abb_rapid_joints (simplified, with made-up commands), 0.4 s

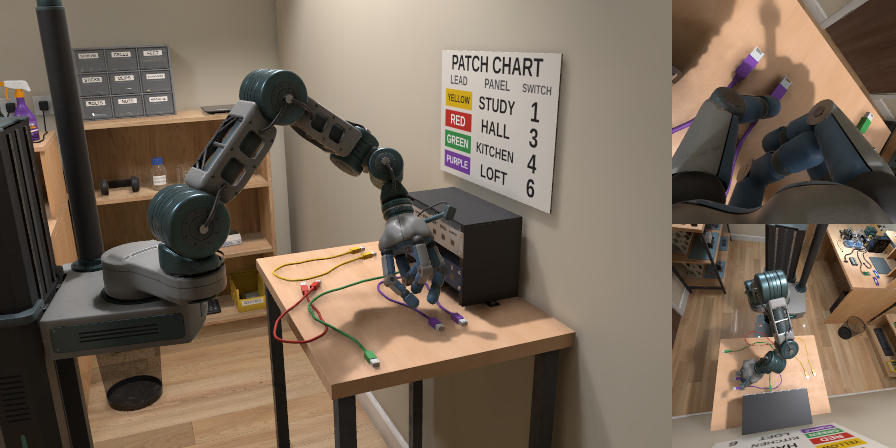R joints 49 -73 35 99 50 43 158, 575 -168 899, 9 -57 -82, -99 -17 0, 17, tips 0 -18 157, -15 0 130, 0 18 157, 23 0 97. Torso joints 564. Base. Camera 233 -1149 1372, 18 94 -30, 98 -20 -4
MoveAbsJ [49.0,-72.8,35.5,98.9,50.1,43.2,157.9], v10, fine, tool0;
g_MoveTo 17.5;
Set_thumb [0.0,-18.3,157.1];
Set_index [-14.5,0.0,129.7];
Set_middle [0.0,18.2,157.4];
Set_ring [22.8,0.0,97.0];
Set_torso [563.7];
Set_base [0.0,0.0,0.0];

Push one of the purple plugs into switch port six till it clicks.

MoveAbsJ [50.1,-70.7,39.5,97.8,47.2,39.4,158.8], v100, fine, tool0;
Set_thumb [0.0,-18.8,156.9];
Set_index [-17.8,0.0,126.8];
Set_middle [0.0,18.1,157.5];
Set_ring [23.5,0.0,98.3];
Set_base [0.1,0.0,0.0];
